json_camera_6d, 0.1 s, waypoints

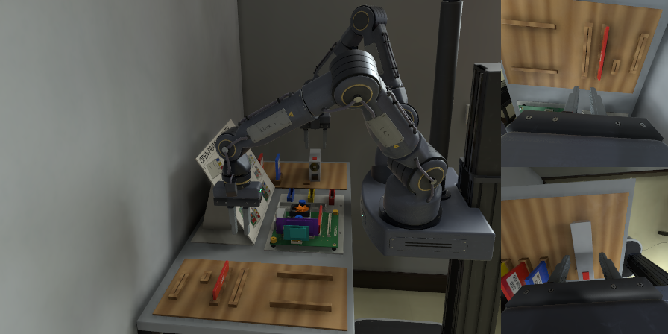R 250 -83 1802, 5 94 35, 99 0 -16, 56. L -24 154 1163, 6 93 35, -98 -1 20, 20. Base. Camera 679, -5 -94 -35
{"right": {"position": [0.250, -0.083, 1.802], "rotation": [0.151, -0.350, 0.925, 0.987, 0.004, -0.160], "gripper": 0.056}, "left": {"position": [-0.024, 0.154, 1.163], "rotation": [-0.189, 0.359, -0.914, -0.980, -0.009, 0.200], "gripper": 0.020}, "base": [0.000, 0.000, 0.000]}

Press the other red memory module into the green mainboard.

{"right": {"position": [0.250, -0.083, 1.802], "rotation": [0.151, -0.351, 0.924, 0.987, 0.003, -0.160], "gripper": 0.056}, "left": {"position": [-0.058, 0.179, 1.136], "rotation": [-0.189, 0.354, -0.916, -0.980, -0.012, 0.198], "gripper": 0.020}, "base": [0.000, 0.000, 0.000]}
